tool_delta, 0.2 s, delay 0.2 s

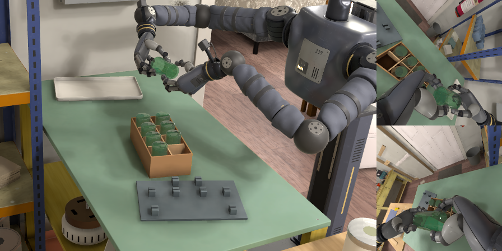R -27 716 1761, 71 32 -63, -69 49 -53, 46, tips 15 16 124, 24 77 125, 7 76 125, -10 42 56, -22 42 51. L 14 709 1701, -54 14 83, 55 -70 47, 43, tips 15 -15 125, 24 -73 126, 6 -73 126, -10 -40 66, -22 -39 60. Base. Camera 1771, 4 46 89, 100 -9 0

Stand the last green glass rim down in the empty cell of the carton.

R500500499500500500487t500502500i500499500m500499500r500500500l500500500 L500500500500500500483t502478496i499510498m500509497r500500497l501500497 B500500500
